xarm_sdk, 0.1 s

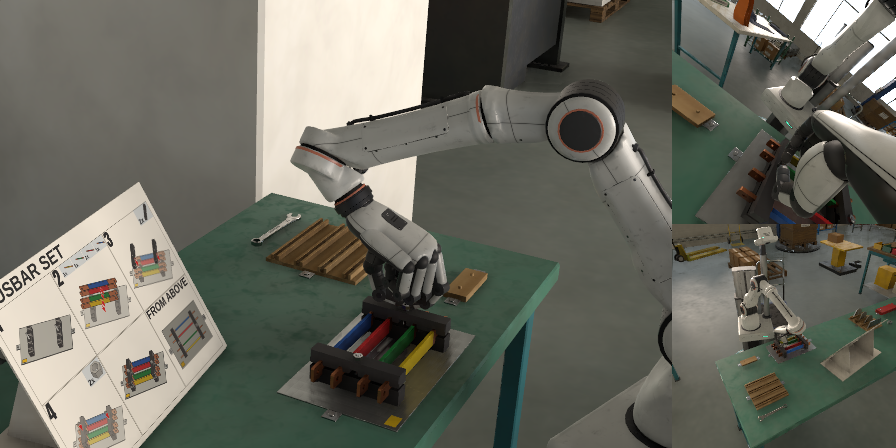R 475 187 920, -5 -3 -100, -93 -37 6, 0, tips 24 52 154, 26 80 157, 10 64 89, -14 61 80, -31 60 73. Base. Camera -545 1387 1772, 64 -65 -41, -70 -72 4
arm.set_servo_cartesian([474.9, 187.3, 920.0, 176.5, -0.6, -68.0])
arm.set_gripper_position(0)
arm.move_thumb(24.3, 52.4, 154.4)
arm.move_index(25.8, 79.9, 156.8)
arm.move_middle(9.5, 64.1, 89.1)
arm.move_ring(-13.9, 60.9, 79.8)
arm.move_little(-31.3, 59.6, 72.6)
base.move(0.0, 0.0, 0.0)

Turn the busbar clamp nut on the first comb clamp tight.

arm.set_servo_cartesian([476.1, 186.8, 918.0, 176.2, 0.0, -87.0])
arm.move_thumb(24.4, 57.9, 152.3)
arm.move_index(26.9, 73.6, 153.7)
arm.move_middle(9.5, 64.1, 88.9)
arm.move_ring(-14.1, 61.3, 79.6)
arm.move_little(-30.9, 59.6, 72.5)
base.move(0.1, -0.2, 0.0)
